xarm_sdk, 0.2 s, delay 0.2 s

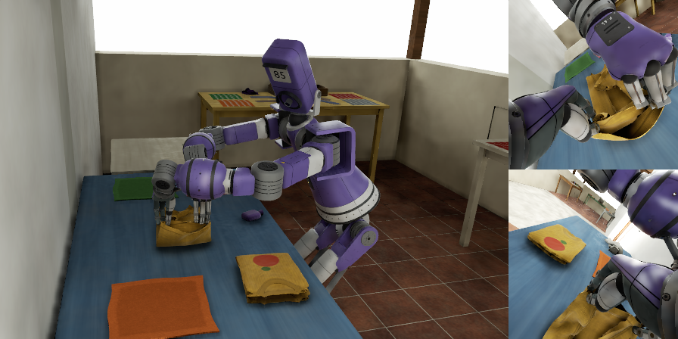R 481 191 912, 0 11 -99, 4 99 11, 0, tips 16 41 123, 21 56 126, 4 54 125, -12 50 121. L 601 189 913, 0 2 -100, -3 100 2, 0, tips 16 -43 122, 21 -59 125, 4 -55 124, -13 -53 122. Base. Camera 721 1536 1560, -27 -91 -32, -96 27 5
right.set_servo_cartesian([481.4, 190.7, 912.4, 173.8, -0.1, 177.8])
right.set_gripper_position(0)
right.move_thumb(15.8, 41.3, 122.7)
right.move_index(21.4, 55.7, 125.5)
right.move_middle(4.3, 54.5, 125.2)
right.move_ring(-12.3, 49.7, 121.4)
left.set_servo_cartesian([601.5, 189.2, 912.7, 179.0, -0.1, -178.0])
left.set_gripper_position(0)
left.move_thumb(16.1, -42.8, 122.0)
left.move_index(20.9, -58.6, 125.0)
left.move_middle(3.9, -55.2, 124.2)
left.move_ring(-12.5, -53.5, 122.0)
base.move(0.0, 0.0, 0.0)

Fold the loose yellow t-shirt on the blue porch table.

right.set_servo_cartesian([479.6, 138.9, 951.0, 169.4, -0.5, 177.8])
right.move_thumb(17.9, 58.6, 115.4)
right.move_index(20.2, 42.0, 119.9)
right.move_middle(4.7, 48.8, 122.7)
right.move_ring(-12.3, 49.2, 121.4)
left.set_servo_cartesian([600.3, 136.4, 950.9, 176.4, -0.1, -176.4])
left.move_thumb(17.1, -58.8, 115.0)
left.move_index(20.0, -46.1, 120.8)
left.move_middle(4.0, -51.5, 122.5)
left.move_ring(-12.5, -52.5, 122.0)
base.move(0.1, 0.0, 0.0)
